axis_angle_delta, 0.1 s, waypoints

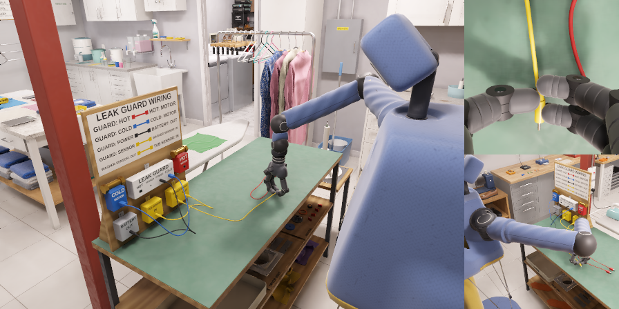R 626 -438 17, 5 -1 -100, 93 -36 5, 0, tips 0 -13 158, 15 5 160, -15 11 160. Base. Camera -22 801 843, 54 -74 -40, -81 -58 -2

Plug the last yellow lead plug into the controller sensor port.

position: -0.1 0.1 3.3; rotation: 0.13 0.78 -0.62 0.4; thumb: 0.0 2.0 -1.3; index: 0.0 -1.7 -1.1; middle: 0.0 -1.8 -1.0
base: 0.0 0.0 0.0
